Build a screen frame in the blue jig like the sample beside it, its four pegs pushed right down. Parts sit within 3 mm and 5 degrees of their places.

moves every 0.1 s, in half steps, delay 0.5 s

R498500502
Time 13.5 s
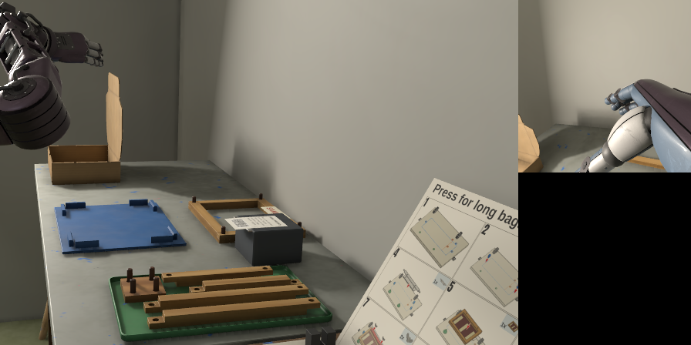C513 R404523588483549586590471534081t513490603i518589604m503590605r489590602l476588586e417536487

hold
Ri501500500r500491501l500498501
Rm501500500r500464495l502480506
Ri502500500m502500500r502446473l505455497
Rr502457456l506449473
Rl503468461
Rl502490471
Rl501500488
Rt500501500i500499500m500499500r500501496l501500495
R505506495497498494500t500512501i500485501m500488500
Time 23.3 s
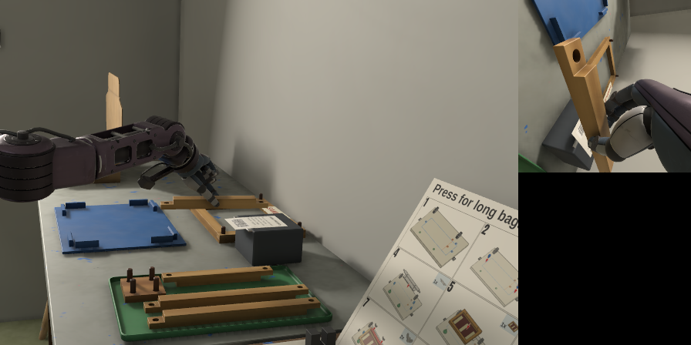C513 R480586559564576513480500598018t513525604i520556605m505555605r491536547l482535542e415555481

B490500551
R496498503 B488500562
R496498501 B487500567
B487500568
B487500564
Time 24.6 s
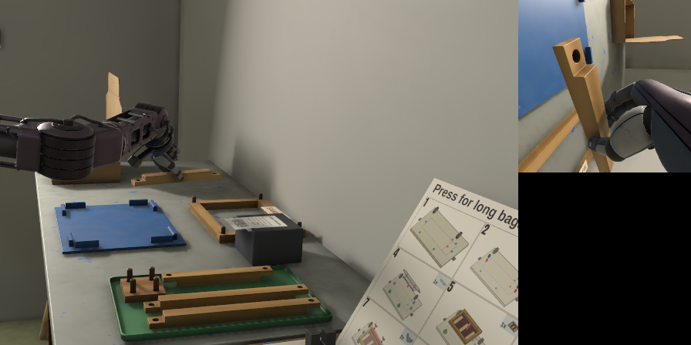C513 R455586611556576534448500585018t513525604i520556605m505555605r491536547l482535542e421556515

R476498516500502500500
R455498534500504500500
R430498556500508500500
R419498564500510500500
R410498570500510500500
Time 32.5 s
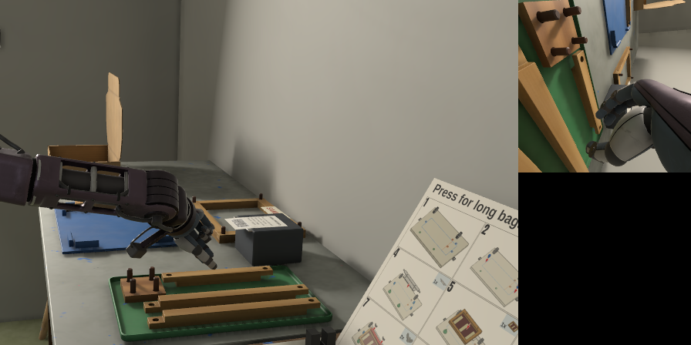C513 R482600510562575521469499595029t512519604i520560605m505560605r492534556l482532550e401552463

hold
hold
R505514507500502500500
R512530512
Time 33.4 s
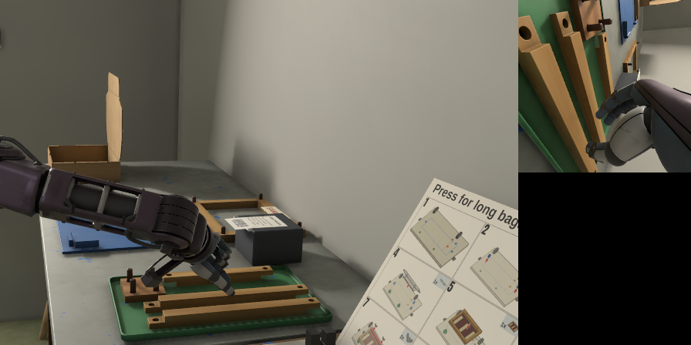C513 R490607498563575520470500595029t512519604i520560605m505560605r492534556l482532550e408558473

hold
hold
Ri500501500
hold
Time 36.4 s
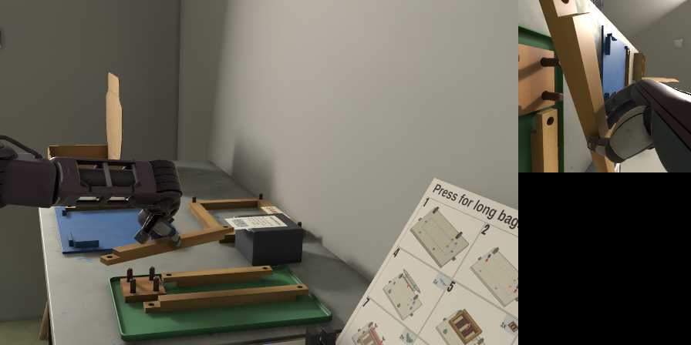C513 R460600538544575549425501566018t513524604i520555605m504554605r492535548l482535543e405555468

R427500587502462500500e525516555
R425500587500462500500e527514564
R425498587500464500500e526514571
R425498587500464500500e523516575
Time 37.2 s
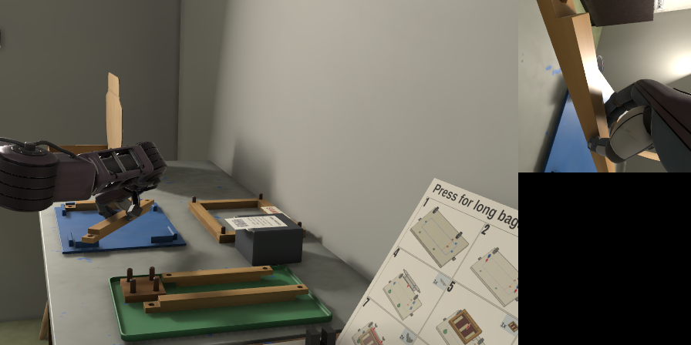C513 R430600574514576564402500520018t512524604i520554605m505554605r491536547l482535543e414560485

R429506585500466500500t502526490i498487496m499487494e503492603
R432522580500466500500e493500605
R445538562500474502500e490504585
R467548534500486500500e490510550
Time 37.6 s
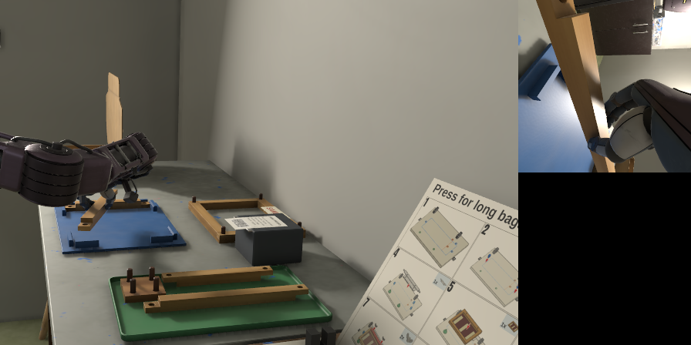C513 R415600592496576565400500494018t512524604i520554605m505554605r491536547l482535543e418563502

R490540512e493514517
R496522501t501522492i499489496m500489495e497510505
R498506500502500500500t500518494i499491497m500491496
hold
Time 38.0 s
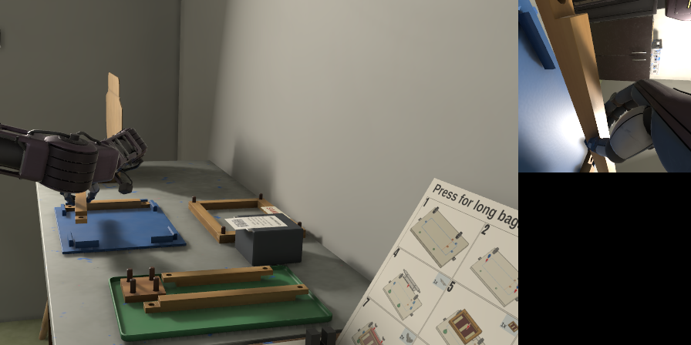C513 R401603608480576562405500470018t512523604i519554605m505554605r491536547l482535543e419563524

R498498500500500500500t501519493m500490496
Rt502522492i499490496m500489495
R496500501506500497500t502524491i499489496m500488495
R496504501512500496500t502526491i498488496m499487495
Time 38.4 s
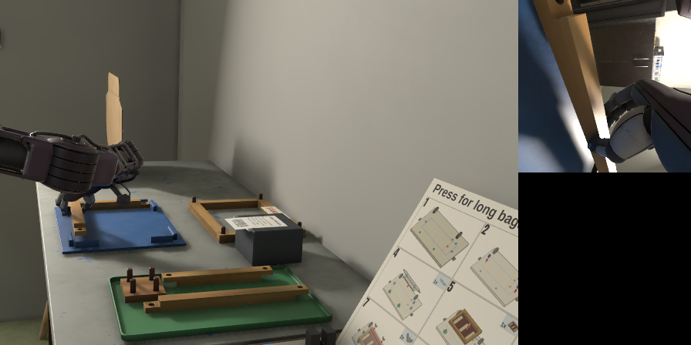C513 R398610611478576562406500467019t512523604i520554605m505554605r491536547l482535543e417565530

R496510499515502493500t503526490
R497514496515502491500m499487494
R497510494512500490500t503525490
R499506492507500491500
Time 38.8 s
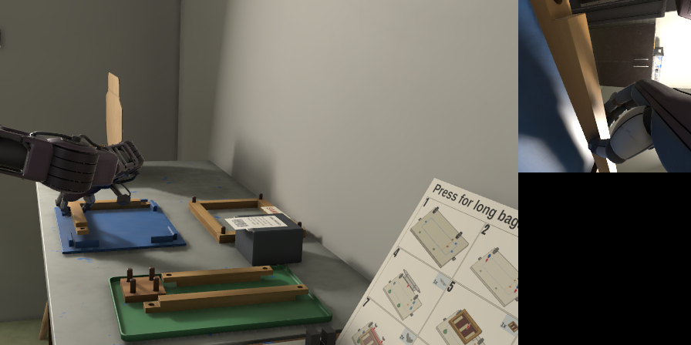C513 R398610611478575563406501467019t512523604i520554605m506555605r491536547l482535543e417566530

R499506494499500492500
R498510498493500495500
R492508499493500497500t503524491m499488495
R488508498494500501500t504527489i499487495m499486494
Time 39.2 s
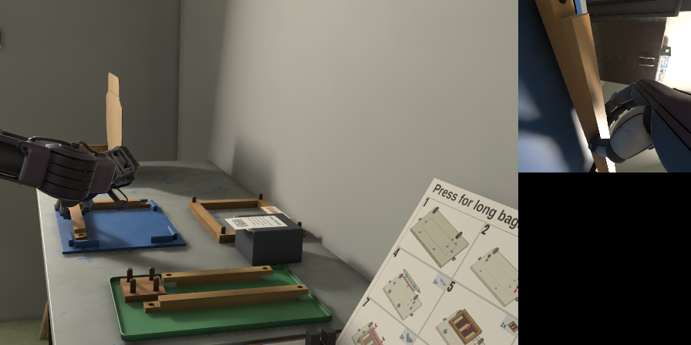C513 R398612611482570569406508468018t512524604i519554605m506555605r491536547l482535543e417567527

R490514500490498512500t505531486i499485495m499484493
R497516505485498521500t505530487i499486495m499485493
R499514506487500516500t505532486
R499512508t505534484i498485494m498486493
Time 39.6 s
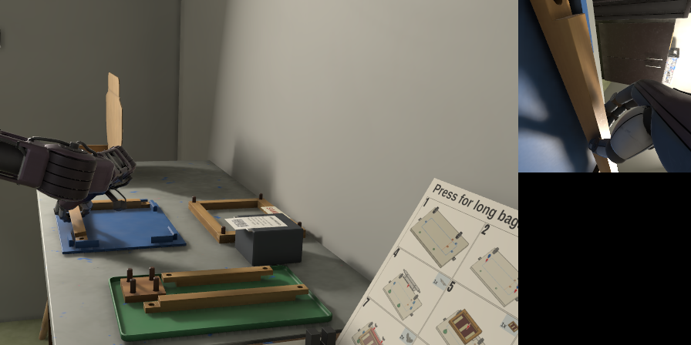C513 R398613610485571569406512468018t511523604i519554605m506554605r491536547l482535543e418567525

R497510507i498486495m498486494
Rt505532485e499500506
hold
hold
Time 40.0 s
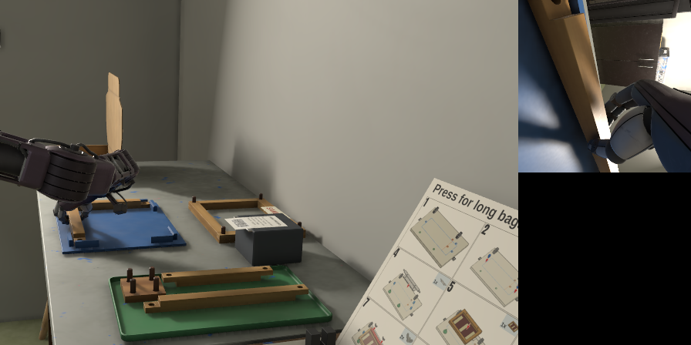C513 R397615610479574564406502467018t512522604i519553605m507553604r491536547l482535543e417569527

Rt506531486i499486495
hold
R499500504502500500500
R501480506506500497500
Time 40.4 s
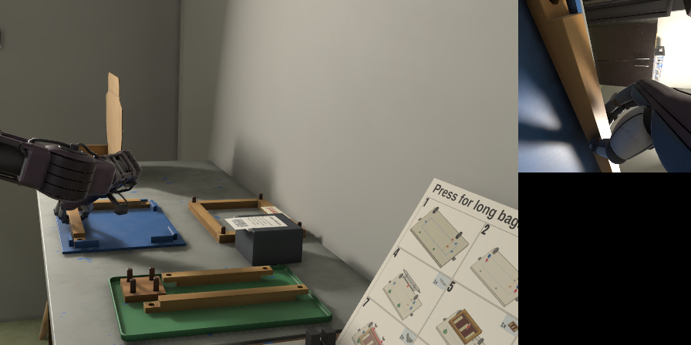C513 R397615610478574563405500467018t511523604i518553605m507554604r491536547l482535543e417569529

R503474506509500494500
R500486502515500491500t504528489i499488496m497487495
R499504494514500489500t504528488m497487494
R498508490511502490500t505529488m498486494
R499506492503502491500t504526490i499488496m500488495e504494487
R497508496495500495500t503520493i499491497m500491496e504486501
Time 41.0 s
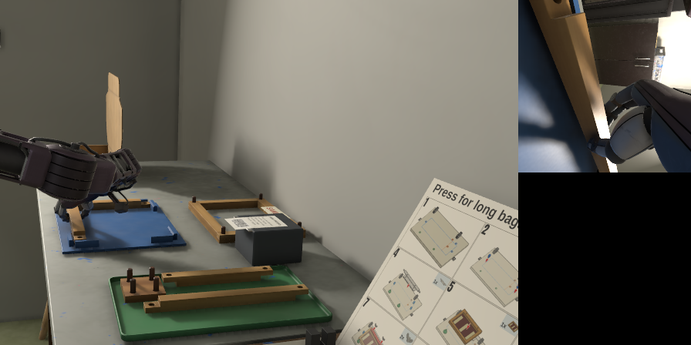C513 R398612611479573565406502467018t512523604i519554605m507554605r491536547l482535543e417568529

R494508499493500495500e504488510
R489508498494500499500t503521493m499490496e501498504
R489512498493498505500t504527490i499489496m499488495
R494516501487498516500t506534484i499485494m499485493
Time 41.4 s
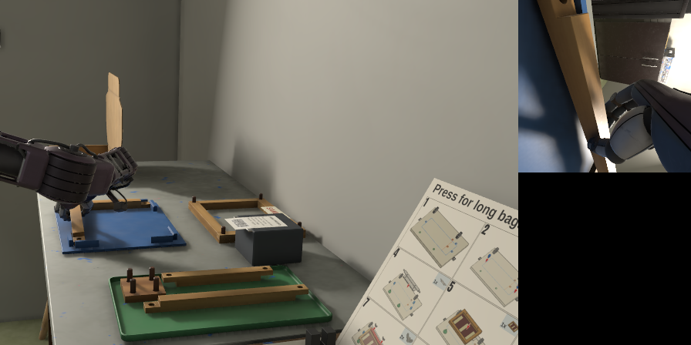C513 R398612610484568571406510468018t513523604i519554605m505554605r491536547l482535543e417568525

R499518504485500521500t507537481i499484494m499484492
R499512508490500514500t507537481m499483492
R499504506
R497504507t506536482
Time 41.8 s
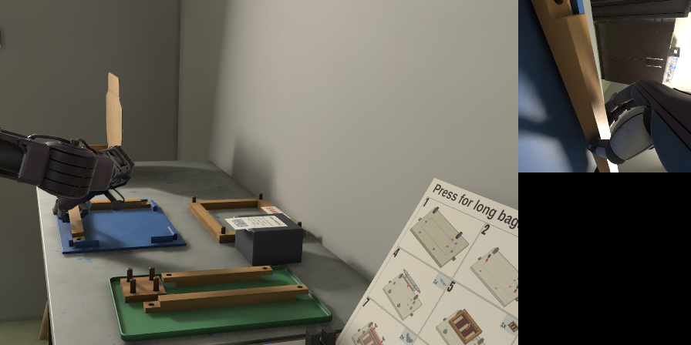C513 R397613609485571569406511468019t511522604i519554605m506554605r491536547l482535543e418566525

Rt505533484i497485494m497484492
Rt504531486i497487495m497486493
Rt504530487m498486494
Rt503523492i499490497m499490496
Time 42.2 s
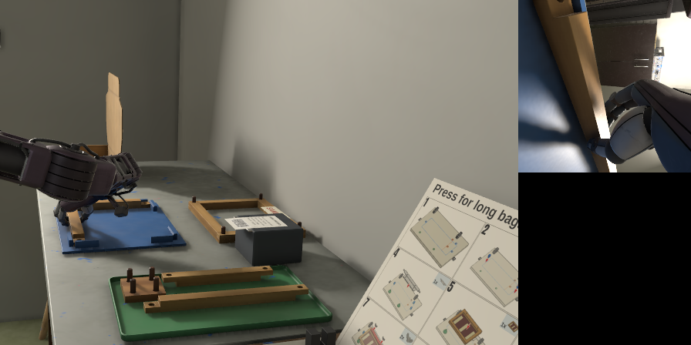C513 R397615610477574563406499467018t513523604i520553605m507553605r491536547l482535543e417569529

Rt501508498i500496499m500496499
R497500505t500499500i501501500m500501500
Rt501497500i500503500m500503500
R497494505t500496500i500505500m500505500
R496472503
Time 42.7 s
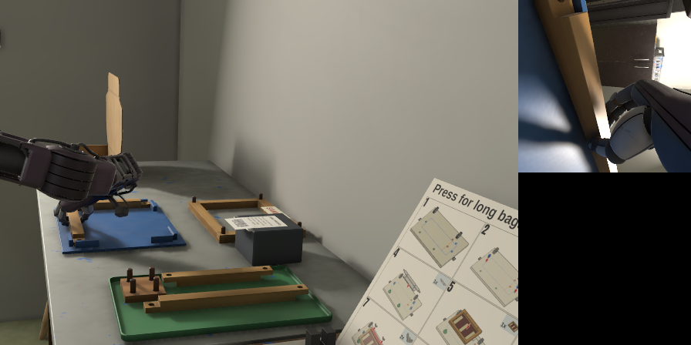C513 R397616610477574563406499467018t512523604i519554605m505554605r491536547l482535543e417569529

R502446498500502500500t500497500i500502500r500500501l500500501
R515428479500510500500t500499500r500498503l500500502
R532426460500520500500i500501500r500499502l500499502e518456438
R551448439500528500500t500501500r500499505l501498504e514466413
R561478425500534500500m500501500l500499503e506480400
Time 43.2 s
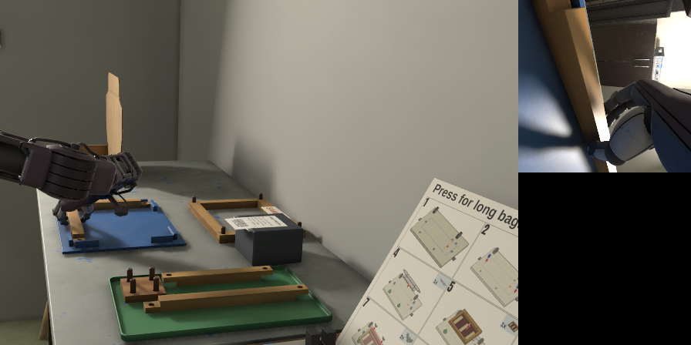C513 R397615610477574563406499467026t513519604i519558605m505558605r491536547l482535543e417569530

R567496418500538500500r500500502l500500503e496492391
R567498418498540500500r500500502l500500502e489492396
R568498420498540500500e484490405
R566500420500538500500e482488414
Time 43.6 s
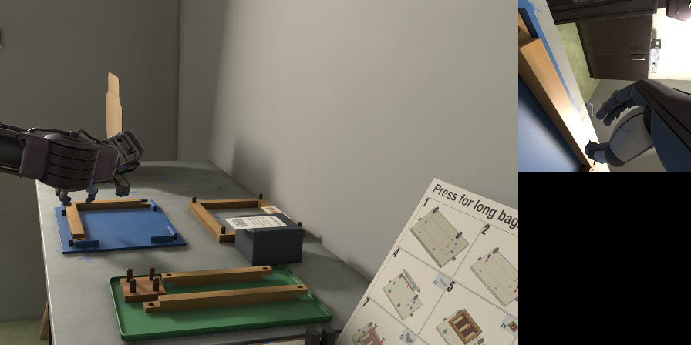C513 R402601605483574565403500476029t513517604i519559605m505559605r492535550l482534545e419562523

R566500422500538500500r500500501l501500501
R568498420500538500500
R568498420498538500500
R568498420498538498500r500499501
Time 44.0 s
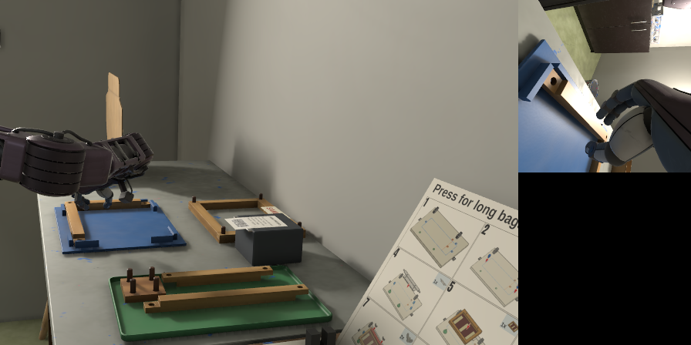C513 R418600587503575566400499506029t513518604i519560605m505560605r492535554l482533549e418558497

R568498422498540498500
R570498421500540500500e474484452
R568500422500538500500
R570500421500538498500
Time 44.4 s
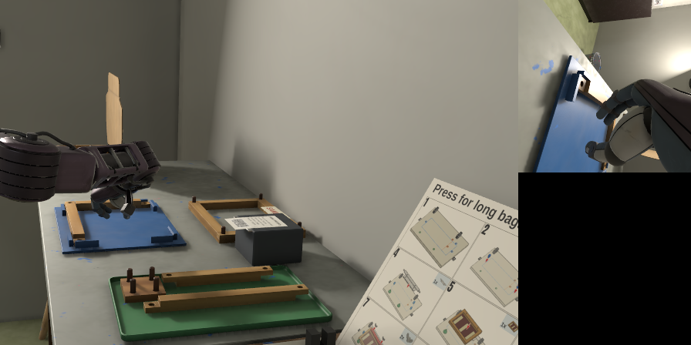C513 R431600572518575564404499529029t513518604i519560605m505560605r492535555l482533550e415557485

R570500421498540498500
R568498424498540500500
R568498424500540500500
R570498421500540500500
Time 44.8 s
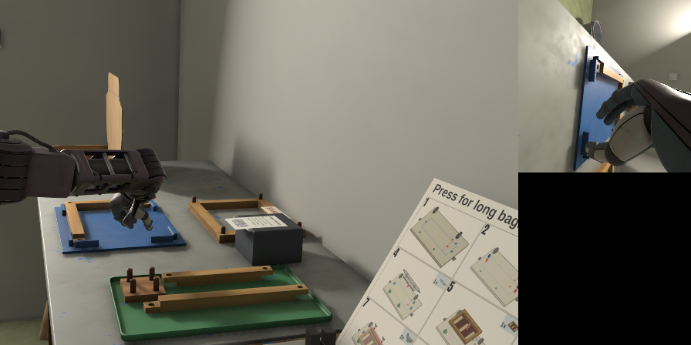C513 R446600556535575556416499554029t513518604i519560605m505560605r492534555l482533550e409555474

R568498422498538498500
R568498424498538498500
R569500426500538498500
R563506431500536500500e505498505
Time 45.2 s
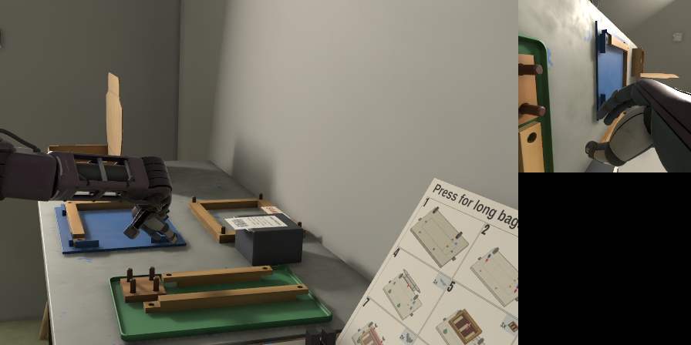C513 R461600539549576544433500575029t513518604i519560605m505560605r492534555l482533550e405553467

R546520450498526500500
R526532471498516498500
R507528491
hold
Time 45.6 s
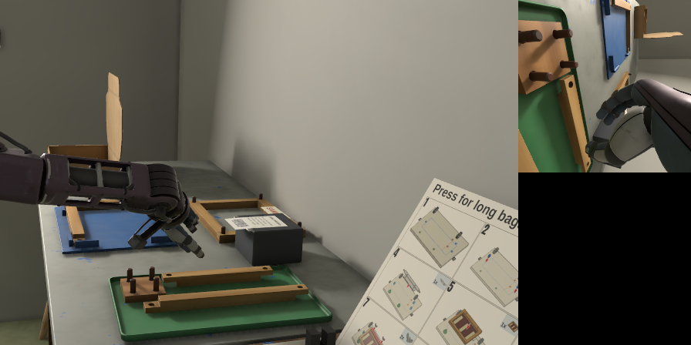C513 R477600521560576527459500591029t513518604i519560605m505560605r492534555l482533550e403553465

R498500502
hold
hold
R505514505
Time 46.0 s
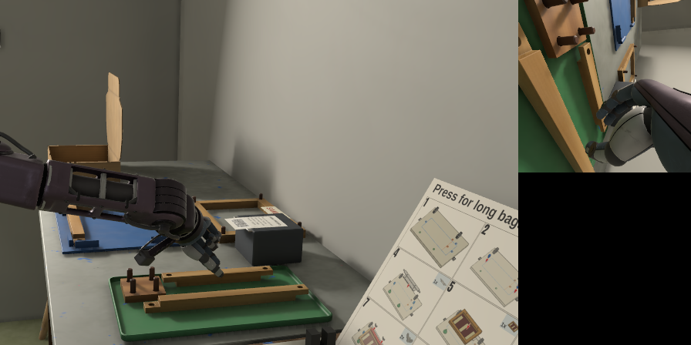C513 R484604513563576519471501596029t513518604i519560605m505560605r492534555l482533550e404553466

R513530508
R520544509502498500500
R519544507
R513538506
R507528505
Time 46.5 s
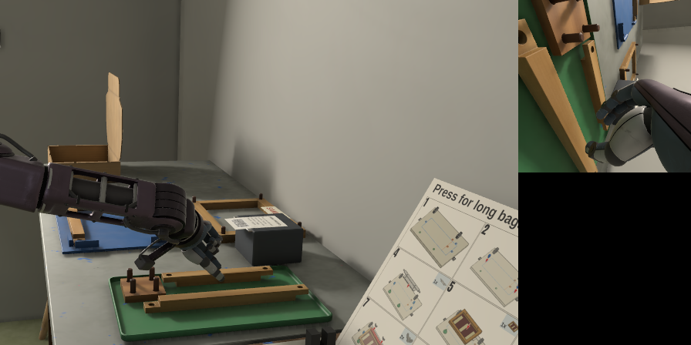C513 R484605513563575519471501596029t513518604i519560605m505560605r492534555l482533550e404554467

R503516504
hold
Ri501500501
R498500500i501501501
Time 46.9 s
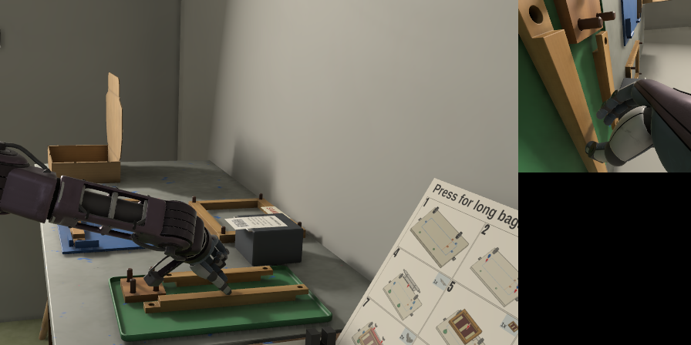C513 R488613514563575520470500595029t513518604i519560605m505560605r492534555l482533550e407559472

hold
Rt500504500i500496500m500495500
hold
Ri500495500m500495500
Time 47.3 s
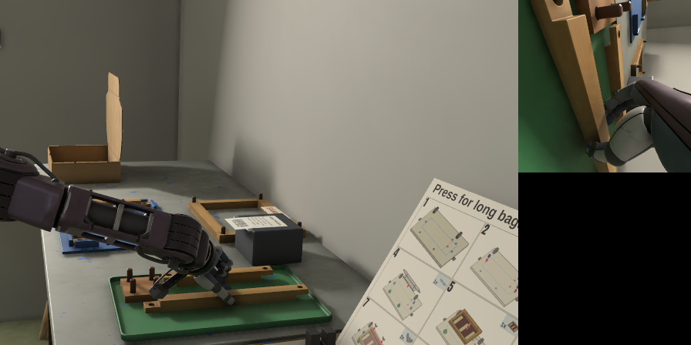C513 R489617515563575520470500595029t513518604i519559605m505560605r492534555l482533550e409561475

Rt500503500i501495500m500495500
Rt500505499i500497499m500497499
Rt502521494i499491497m499491496r500500498l500500498
Rt504533485i498485494m499485492
Rt504535482i498483493m499483491r500500497
R498486500t505535482i498481493m499482491l501500498
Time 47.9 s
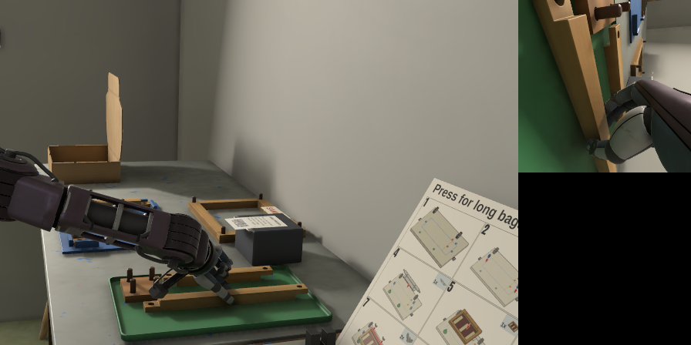C513 R489616515563575520470500595022t513521604i519556606m506555605r492534555l482533550e409561475

R498462500m499481491r500500498e496492488
R493432505500496500500t504532485i498482494m499483492r500500498l501500498
R484408511500490500500t501524490i499486495m499487494r500500498l500500498
R471406519500480500500t502526489i498485495m498486494r500500498
R458426527500470500500t502528488i498484494m500485493r500500498l500500498
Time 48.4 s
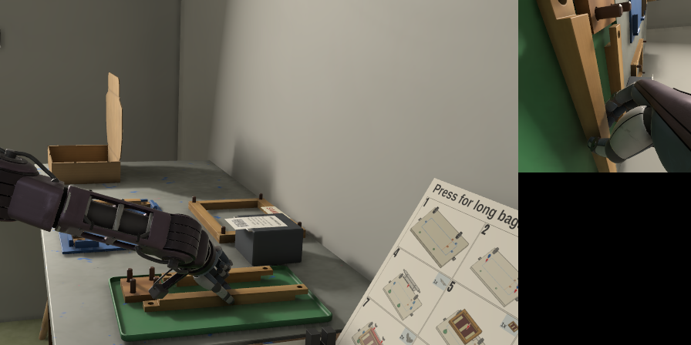C513 R489617515563575520470500595018t513524604i519555605m505555605r492534553l482533548e409561475

R451454533500464500500t503530486i498483494m500484493r500501498
R449472535500462500500t502530487l500501499
R449486535500462500500t502529487m500485493r500501499l500501499
R447494537500462500500
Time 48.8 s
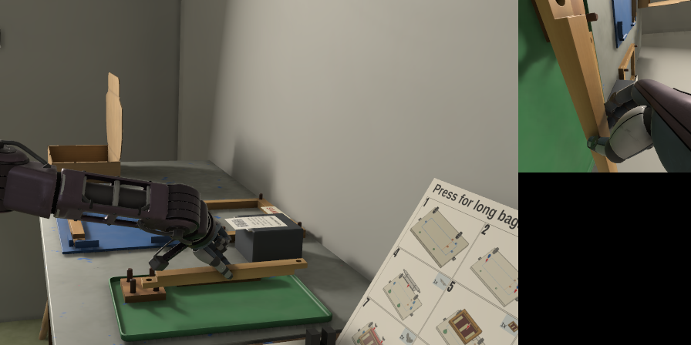C513 R488603516562575523466500594018t513524604i520555605m504554605r492533551l483533545e407557472

R447498537500462500500t502528488i498485494r500501499l500501499
R449498537502462502500
R449498537502462502500
R449500535500462500500
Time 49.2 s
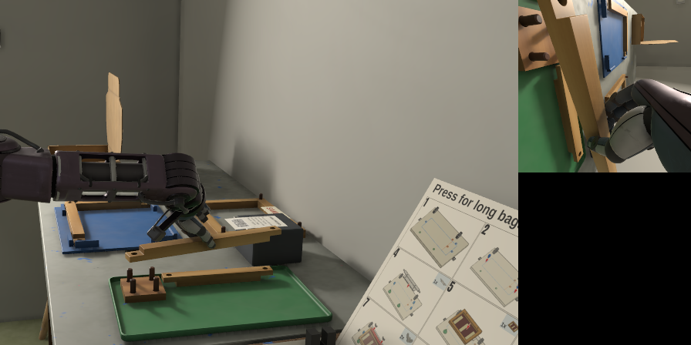C513 R477594524553575538441500581018t513524604i520555605m504554605r492534548l482534544e406554470

R449500535500462500500r499501499e508498513
R449498535500462500500e511492514
R455498532500466500500t502529487i498484494e513490516
R464500526500474500500e512482514
